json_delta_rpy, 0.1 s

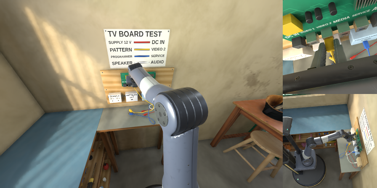R 671 105 1036, 68 0 -73, -1 -100 -1, 20. Base. Head -8 32. Camera 30 141 1358, 84 -12 -53, -14 -99 0

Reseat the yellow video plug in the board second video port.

{"arm": {"rotation": {"roll": 0.0, "pitch": -0.1, "yaw": 0.1}, "grip": 0.30}}
